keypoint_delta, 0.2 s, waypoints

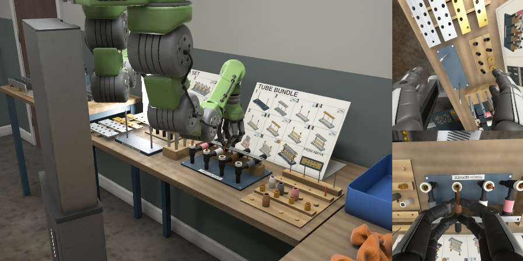R 119 548 1326, -1 100 -1, -71 0 70, 2, tips 18 -7 148, 18 11 147, -18 7 146, -18 -7 146. L -257 460 1661, 0 100 0, 92 0 40, 126, tips 18 74 147, 18 -74 147, -18 -74 147, -18 74 147. Base. Camera 1529, 0 35 93, 100 0 0

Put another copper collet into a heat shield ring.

R478495477528498535534497529t500505498i500493498m500498499r500503499 L500500500501500497500500501 B500500500
